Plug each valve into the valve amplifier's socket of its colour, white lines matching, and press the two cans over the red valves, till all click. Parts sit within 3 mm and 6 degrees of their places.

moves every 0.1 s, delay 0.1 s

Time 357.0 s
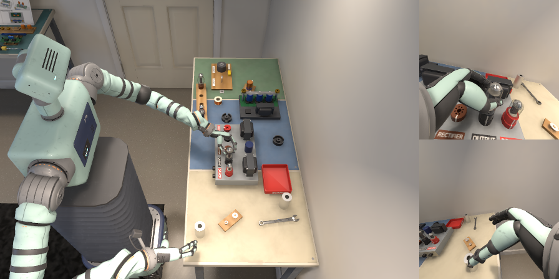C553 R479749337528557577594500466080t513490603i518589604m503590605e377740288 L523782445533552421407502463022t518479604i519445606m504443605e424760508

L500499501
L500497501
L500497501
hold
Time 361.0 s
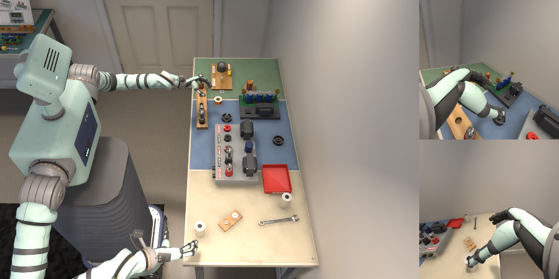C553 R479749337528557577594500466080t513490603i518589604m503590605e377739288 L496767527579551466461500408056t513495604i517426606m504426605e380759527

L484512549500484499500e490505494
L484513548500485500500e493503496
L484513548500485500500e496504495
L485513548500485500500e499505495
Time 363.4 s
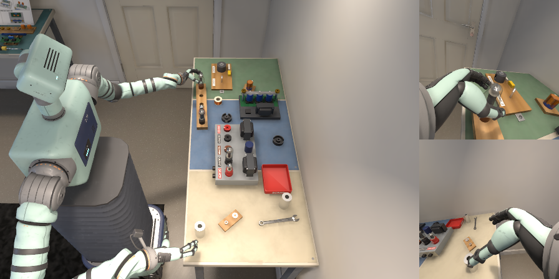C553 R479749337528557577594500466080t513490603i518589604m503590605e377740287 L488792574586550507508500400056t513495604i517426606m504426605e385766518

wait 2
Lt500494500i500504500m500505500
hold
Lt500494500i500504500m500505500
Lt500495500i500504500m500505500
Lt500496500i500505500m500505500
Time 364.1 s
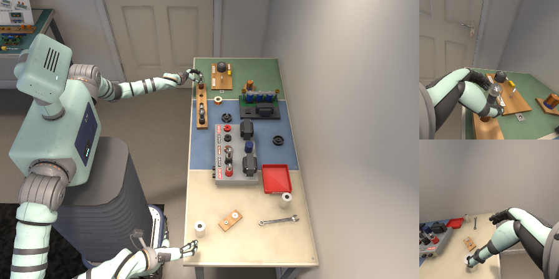C553 R479749337528557577594500466080t513490603i518589604m503590605e377740287 L488792574586550507508500400047t513490604i517430605m504431605e385766518

Lt500496500m500505500
Lt500496500i500505500m500505500
Lt500496500i500505500m500505500
Lt500501500i500505500m500501500
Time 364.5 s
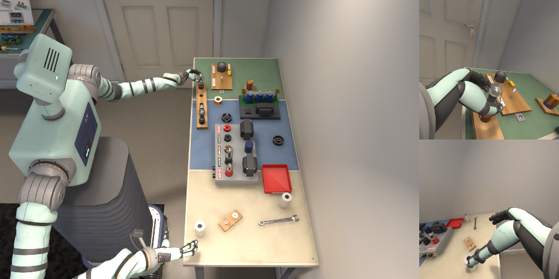C553 R479749337528557577594500466080t513490603i518589604m503590605e377740287 L488792574586550507508500400037t513486604i517435606m504436606e385766518

Li500506500
Li500506500
Li500501500m500501500
Lt500493499i500503499m500503499
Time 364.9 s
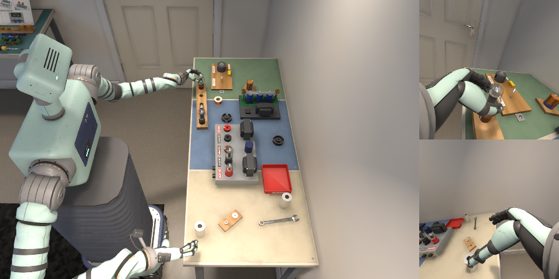C553 R479749337528557577594500466080t513490603i518589604m503590605e377740287 L488792574586550507508500400036t513487604i517441606m504437606e385766518

Lt500487498i500505498m500504498
Lt501485498i500508498m500505499
Lm500505499
L500497500t501486498i500509498m500506499
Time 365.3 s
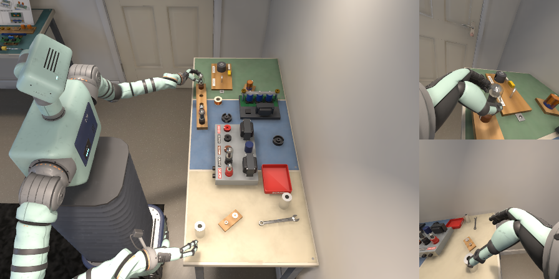C553 R479749337528557577594500466080t513490603i518589604m503590605e377740287 L488792574586550507508500400033t513485604i518441605m504438605e385766518

L500489500
L502481495t500486497
L504477486500501500500t501485497i499509498
L507478474500503499500
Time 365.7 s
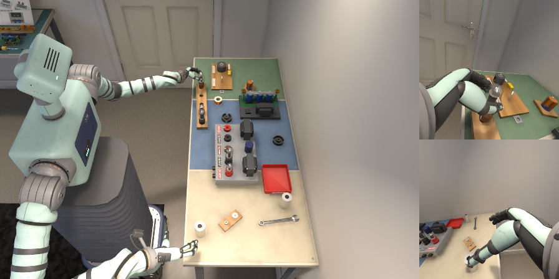C553 R479749338528557577594500466080t513490603i518589604m503590605e377740287 L489788574586550507508500400032t513485604i518441605m504439605e385766519

L511481462500504499500e500505493
L513482456500505500500e504506491
L514483454500505500500e507508488
L514484454500505500500e509508486
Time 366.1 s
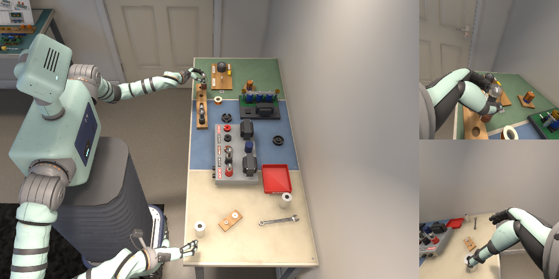C553 R479749337528557577594500466080t513490603i518589604m503590605e377740287 L493778558587550503503500400032t513485604i517441605m504439605e385768516

L514484454500505500500e511507485
L513484454500505500500e513507485
L513485454500505499500e515507484
L514487453500505499500e516507482
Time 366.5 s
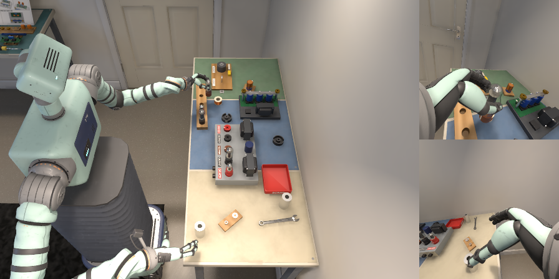C553 R479749337528557577594500466080t513490603i518589604m503590605e377739288 L500770538587550497496500400032t513485604i517441605m504439605e390771509

L514489452500505500500e517506480
L514493452499506500500e517505479
L514496452499506500500e516505479
L514499452500505500500e516504478
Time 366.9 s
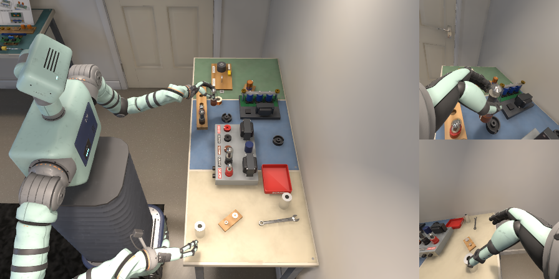C553 R479749337528558577594500466080t513490603i518589604m503590605e377739288 L506765516586549490489500401032t513485604i517441605m504439605e397774500

L514502452500505500500e515503477
L514504452500505500500e514502477
L514505452500505500500e515499485
L514506452500505500500e516497491
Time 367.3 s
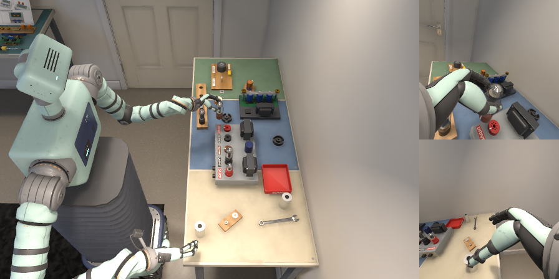C553 R479749337528558577594500466080t513490603i518589604m503590605e377740287 L512765497586550485482500402032t513485604i517441605m504439605e404776490

L514506452500505500500e518495493
L513506453500505500500e519494492
L513507455499505500500e517495486
L510510464499504500500e512497485
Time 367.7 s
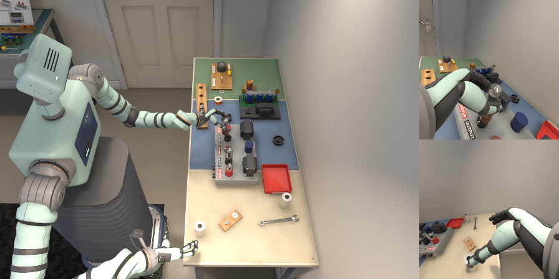C553 R479749337528557577594500466080t513490603i518589604m503590605e377739288 L520768472584549478474501403032t513485604i517441605m504439605e413774486

L505513479e505499492
L501512491500502500500
L500507498
hold
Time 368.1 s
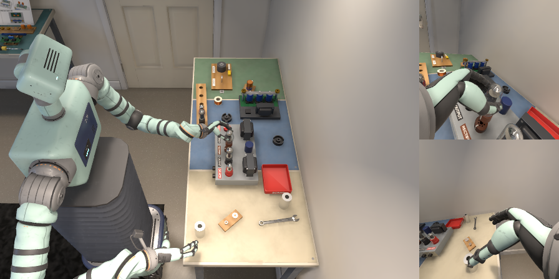C553 R479749337528557577594500466080t513490603i518589604m503590605e377740288 L523773461583549475471500404032t513485604i517441605m504439605e416773482

hold
hold
L500503503499502501500
L500506505499504502500
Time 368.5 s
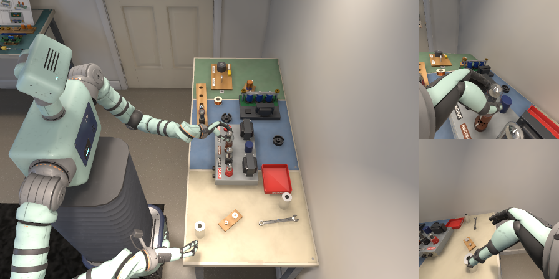C553 R479749337528557577594500466080t513490603i518589604m503590605e377740288 L523773461583550474470500405032t513485604i517441605m504439605e416773482

L499509504
L499511502500501501500
L499512501
L499511500
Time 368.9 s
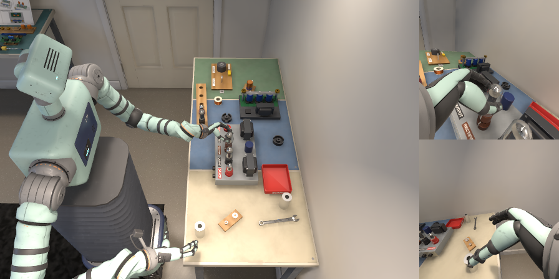C553 R479749337528557577594500466080t513490603i518589604m503590605e377740288 L523777462581551471467499406032t513485604i517441605m504439605e415773484

L500507500
hold
hold
hold
